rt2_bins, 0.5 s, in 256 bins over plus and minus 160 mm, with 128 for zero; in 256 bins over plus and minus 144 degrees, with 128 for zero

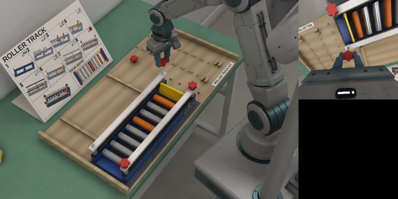R 526 9 991, 0 0 -100, 7 100 0, 31. Base. Camera -303 790 2088, 50 -42 -76, -68 -73 -4

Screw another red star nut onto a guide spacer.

0 128 128 110 128 128 128 252 128 128 128
